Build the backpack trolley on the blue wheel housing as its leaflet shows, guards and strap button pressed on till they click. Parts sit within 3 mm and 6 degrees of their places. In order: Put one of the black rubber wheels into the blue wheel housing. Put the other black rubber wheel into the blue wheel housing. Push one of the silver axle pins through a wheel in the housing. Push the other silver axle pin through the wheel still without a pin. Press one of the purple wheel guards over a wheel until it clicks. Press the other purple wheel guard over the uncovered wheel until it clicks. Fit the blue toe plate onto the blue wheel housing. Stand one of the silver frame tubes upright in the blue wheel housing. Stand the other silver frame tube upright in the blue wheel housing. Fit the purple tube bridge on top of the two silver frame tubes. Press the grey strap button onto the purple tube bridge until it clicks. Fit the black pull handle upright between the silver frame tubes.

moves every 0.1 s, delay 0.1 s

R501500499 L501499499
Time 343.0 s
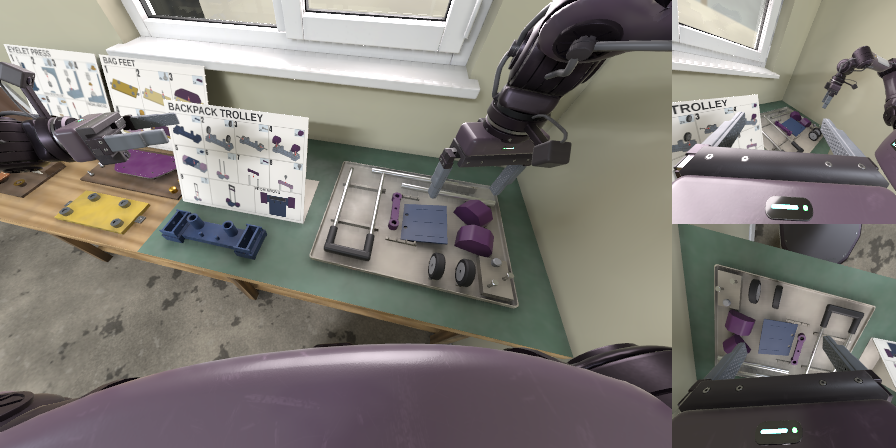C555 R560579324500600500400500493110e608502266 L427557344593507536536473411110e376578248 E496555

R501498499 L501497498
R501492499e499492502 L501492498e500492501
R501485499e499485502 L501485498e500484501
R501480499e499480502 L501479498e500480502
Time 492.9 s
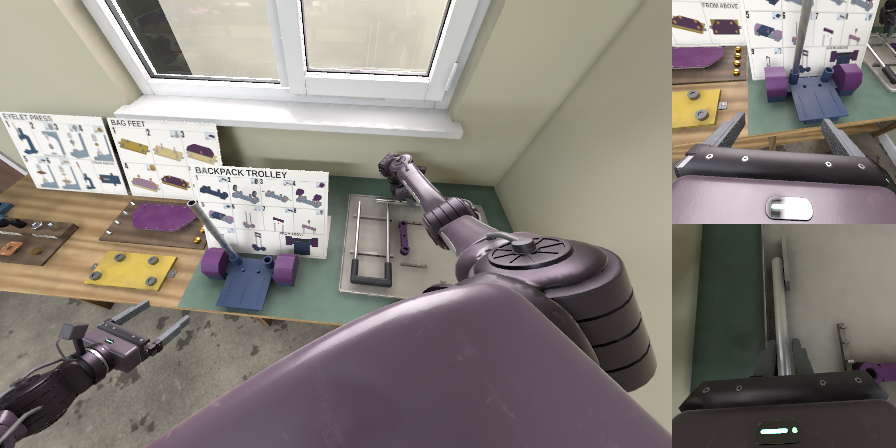C554 R579672401557582493489500401023e562597321 L396644289525557578595500469110e382556175 E470554

R504504498
hold
hold
R501499499500501500477
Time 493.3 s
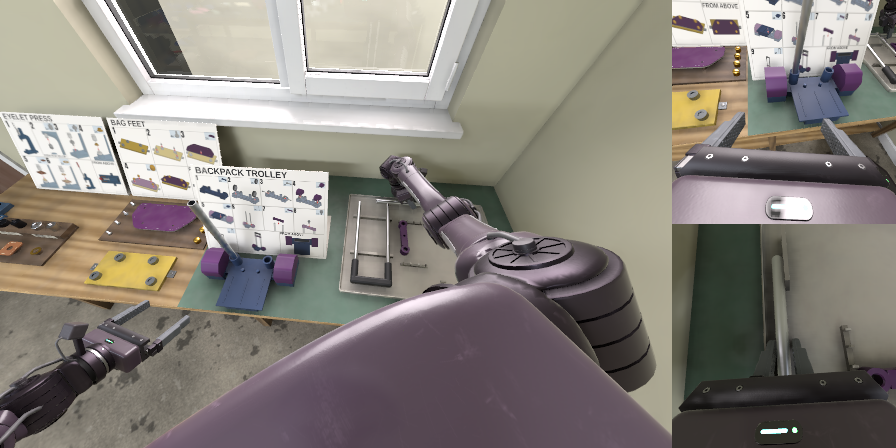C554 R580674401557582493489500401023e562597321 L396644289525557578595500469110e382556175 E470554

hold
R500499498
hold
hold
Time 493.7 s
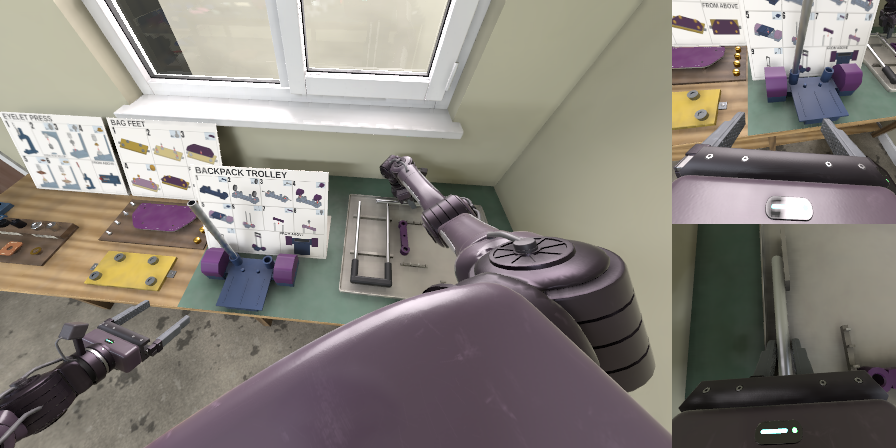C554 R580674401557582493488500401018e561597322 L396644289525557578595500469110e382556175 E470554

hold
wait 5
R501499497
hold
hold
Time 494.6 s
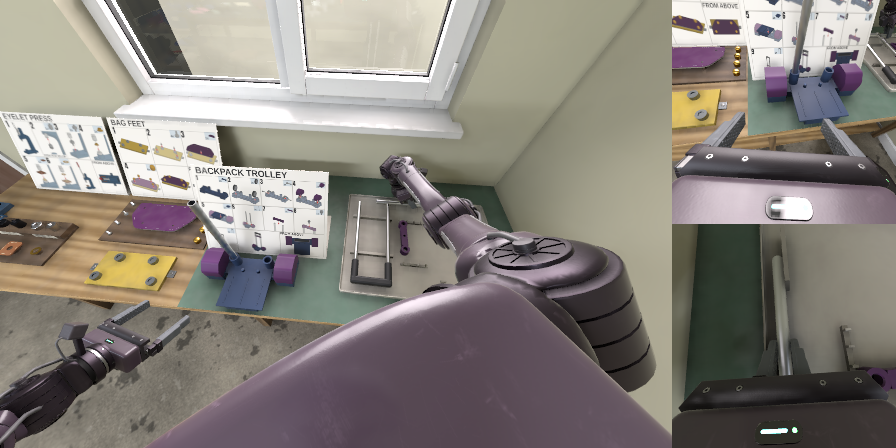C554 R580674401557582493488500401018e562597321 L396644289525557578595500469110e382555175 E470554

R501491498
R501483499
R500476500
R498472499501500502500
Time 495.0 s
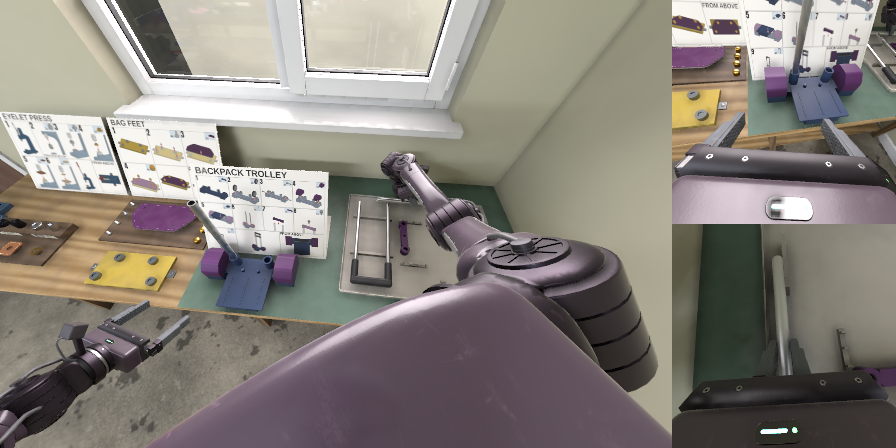C554 R580670401557582493488500401018e563598320 L396644288525557578595500469110e382555174 E470554

R490468496505504508500
R481466492509508513500
R471466487512511517500
R463467481514512519500e480531468
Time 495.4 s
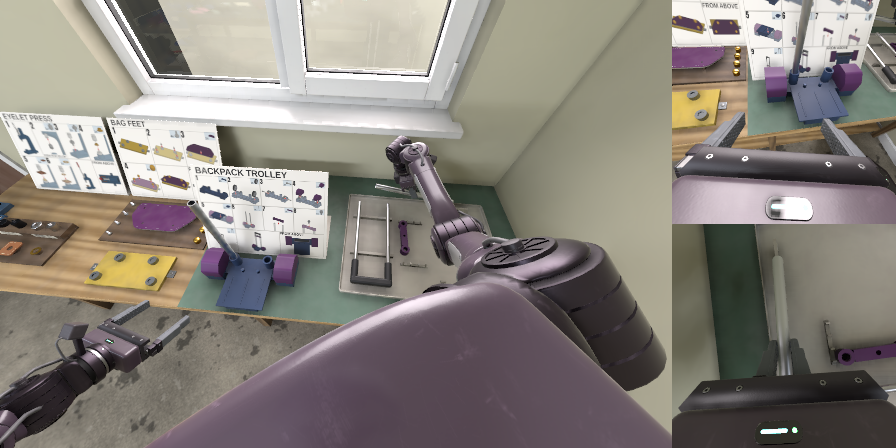C554 R574656399544590498480508402018e566603314 L396643289525557578595500469110e382555175 E470554

R457469477514512519500e472529467
R452471475513512519500e466524469
R450474475512511518500
R448477475511510517500
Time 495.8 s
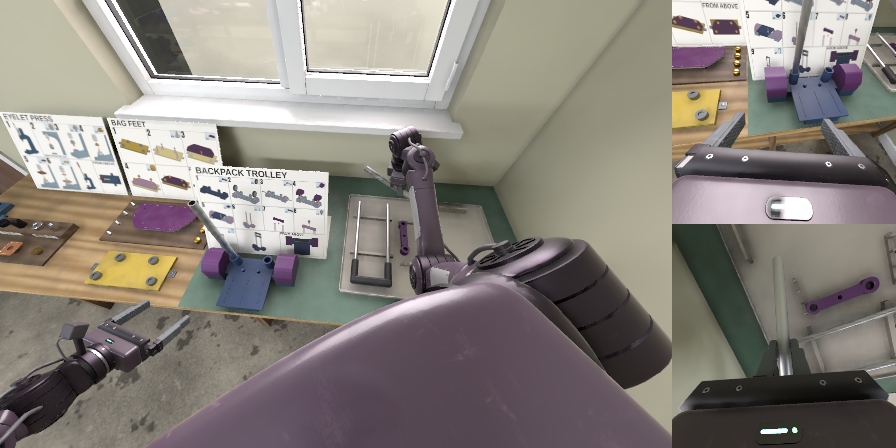C554 R555643389518598512459519411018e555616299 L396644289525557578595500469110e382556175 E470554

R447479474511510516500
R447480474511509515500
R447481473510508514500
R447483473509508514500
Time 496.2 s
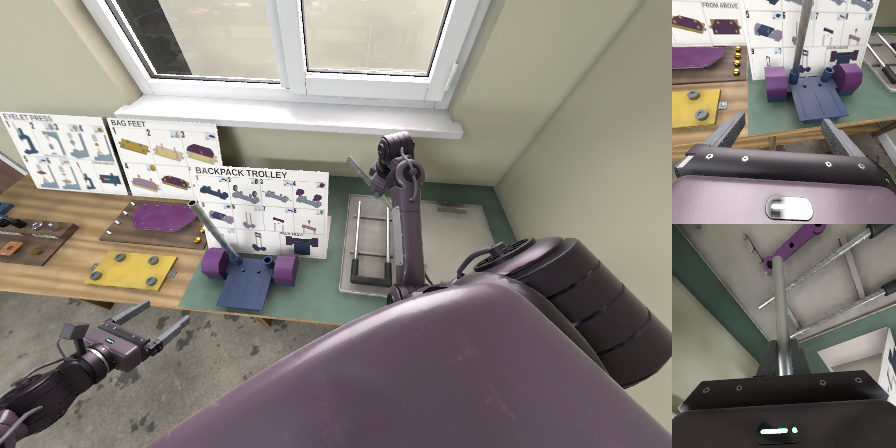C554 R532633378498596528442522422018e541622285 L396644289525557578595500469110e382556175 E470554

R448484474509508514500e498506468
R448485474509507513500e515505473
R449486473509507513500e528504480
R449487473509507512500
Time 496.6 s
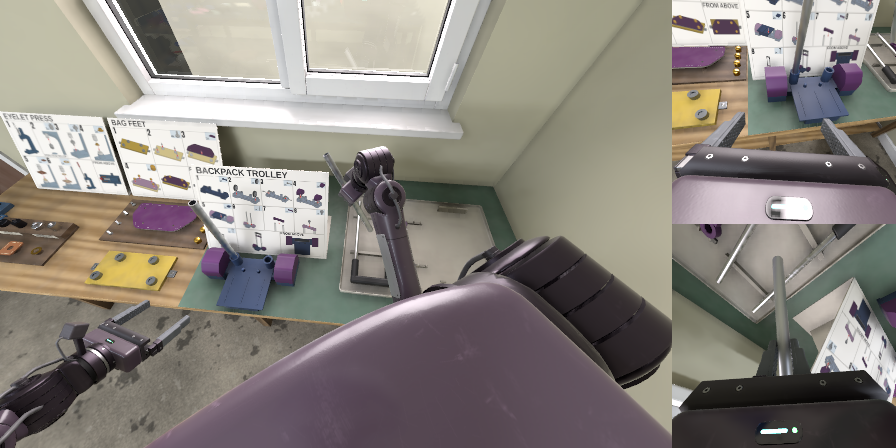C554 R509627367484589542429519433018e542625272 L396644289525557579595500469110e382556175 E470554

R449488473509506512500
R448489473508506512500
R449490473507505511500
R451491474507505511500
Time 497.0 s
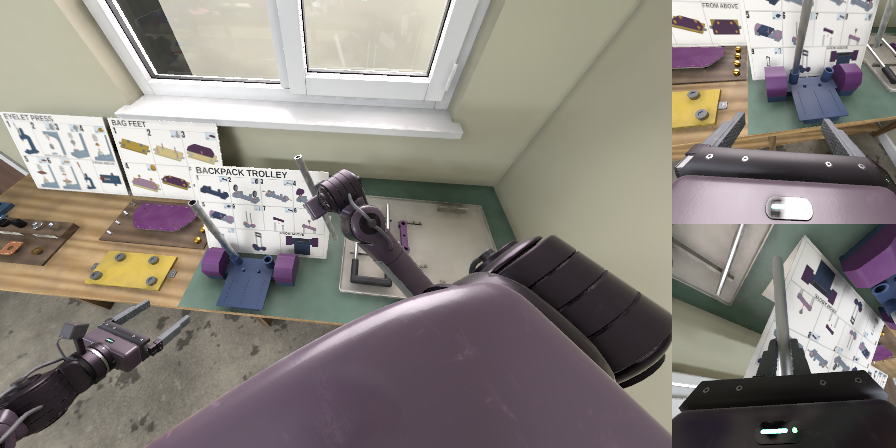C554 R486621355474579556419514443018e560624274 L396644289525557579595500469110e382556175 E470554

R454492475507505510500
R456494475507505509500e500463571
R456494475506505509500e479465561
R456494475506505509500e463470550
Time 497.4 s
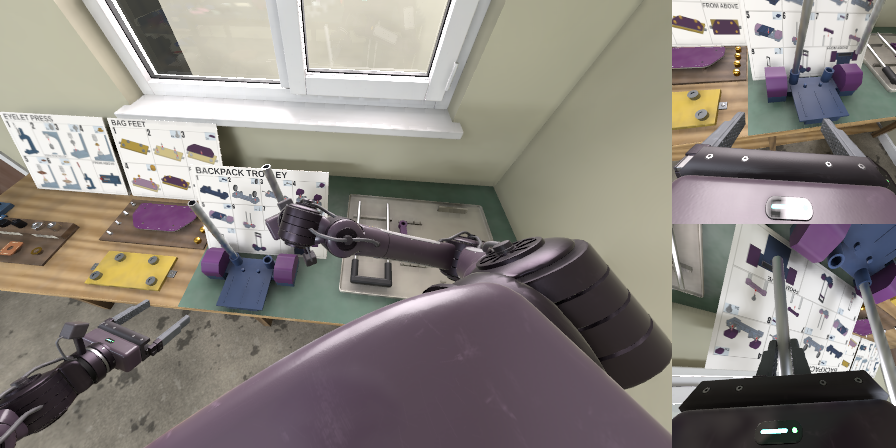C554 R465618343469568566413507451018e570609305 L396644289525557578595500469110e382556175 E470554

R458496477506504508500 L501499499
R464500481505504507500
R475505486504503506500
R489510494
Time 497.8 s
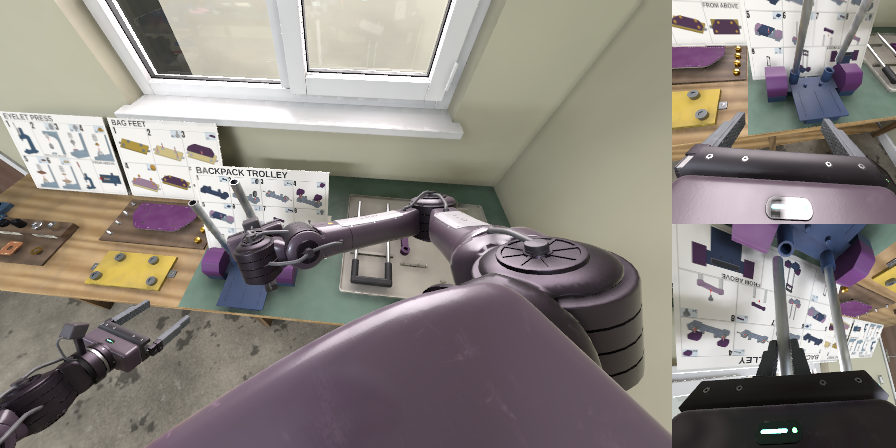C554 R448618333466559574409501458018e553596324 L396644289525557578595500469110e383556175 E470554

R499511499
R502507500500500500500
R502502501
hold
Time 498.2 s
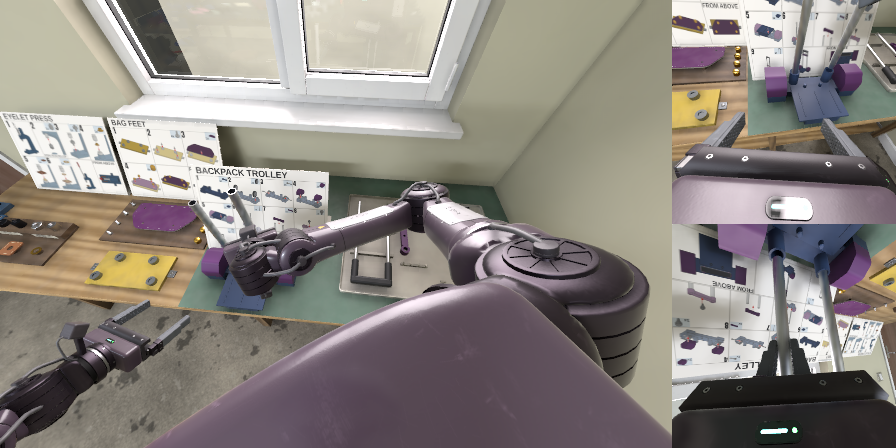C554 R446622333465557574409500458018e548591328 L396644289525557578595500469110e382556175 E470554

hold
hold
hold
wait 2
R502499501
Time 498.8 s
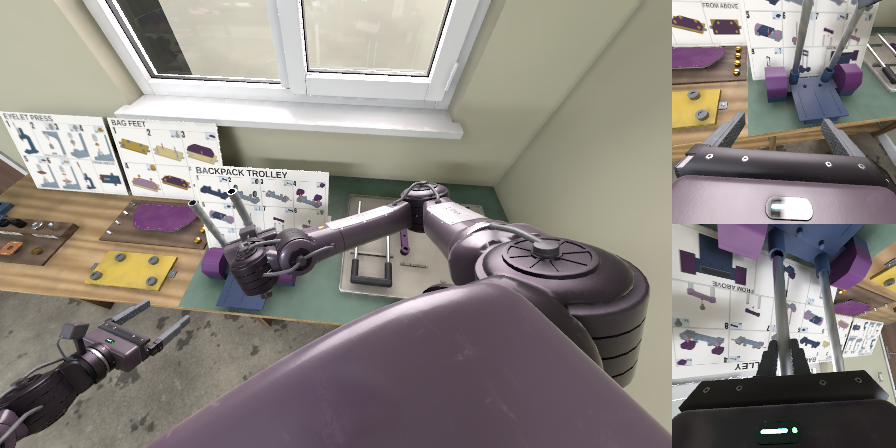C554 R446622333466557574409500458018e548591328 L396644289525557579595500469110e382556175 E470554

hold
hold
R501502500
R501505500
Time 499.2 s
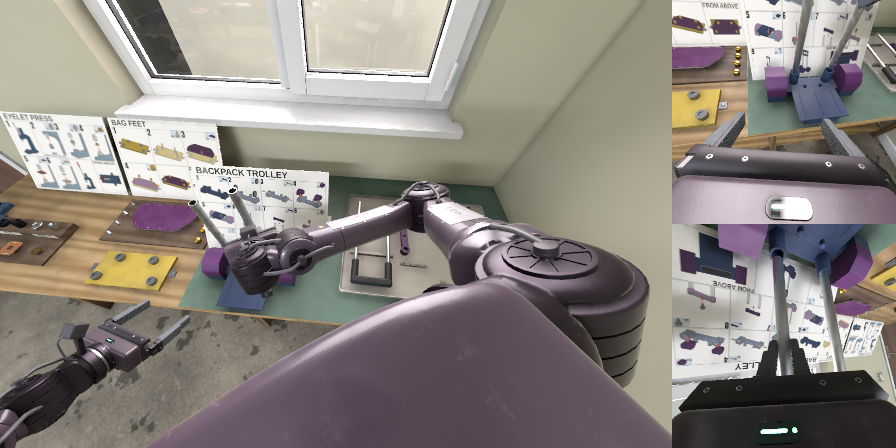C554 R446622333466557574409500458018e548591328 L396644289525557579595500469110e382556175 E470554

R501506500500500500500
R501506499
R501507499
R501510499
